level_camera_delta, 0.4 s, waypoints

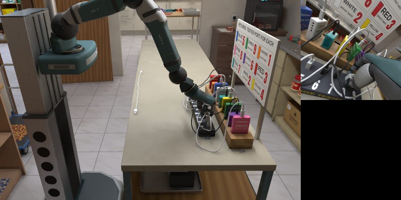R 248 576 970, 12 99 4, 94 -11 -31, 2, tips 10 35 124, 19 58 126, 7 45 63. Base. Camera 639, -1 45 89, 100 1 0

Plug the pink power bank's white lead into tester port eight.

R500508501504504499498t507521492i501479491m500500500 B500500500
